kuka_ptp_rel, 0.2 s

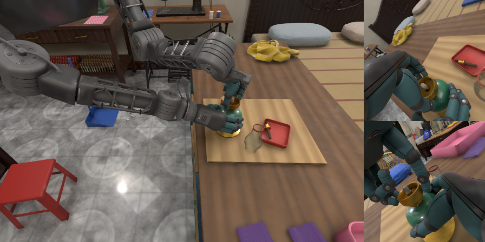R joints 62 -10 -102 43 152 12 0, 612 272 84, 5 89 -45, 100 -5 0, 76, tips 15 1 125, 21 91 125, 4 92 125, -12 86 121. L joints 40 -6 -5 69 -41 -115 90, 612 274 137, 1 0 -100, 14 -99 0, 54, tips 15 -13 125, 24 -81 125, 6 -81 125, -10 -40 66. Torso joints 372. Base. Camera 870 -176 541, -53 47 -70, 68 73 -2

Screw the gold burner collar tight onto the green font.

R: PTP_REL {A1 0.12, A2 0.26, A3 -0.23, A4 0.56, A5 0.31, A6 0.31, A7 -0.08}
R: GRIP(59.9)
R: SET_thumb({thumb_x 0.0, thumb_y 1.2, thumb_z -0.2})
R: SET_index({index_x 0.1, index_y -1.2, index_z 0.4})
R: SET_middle({middle_x -0.1, middle_y -1.9, middle_z 0.5})
L: PTP_REL {A1 0.38, A2 -0.06, A3 0.05, A4 -0.50, A5 0.01, A6 0.08, A7 0.09}
L: GRIP(53.8)
